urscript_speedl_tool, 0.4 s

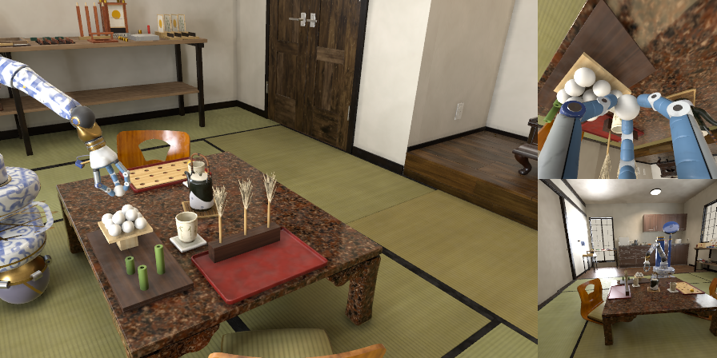R -488 599 1253, 33 94 -3, 58 -18 79, 34, tips 0 -25 147, 21 12 146, -22 12 147. Base. Camera 1099, 1 40 91, 100 -2 0

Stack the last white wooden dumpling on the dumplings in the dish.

speedl(in_tool([-0.099, -0.143, 0.062, 0.09, 0.02, 0.11]), a=5)
rq_move(221)
set_thumb([0.000, 0.000, 0.000])
set_index([0.000, 0.000, 0.000])
set_middle([0.000, 0.000, 0.000])
set_base([0.000, 0.000, 0.000])
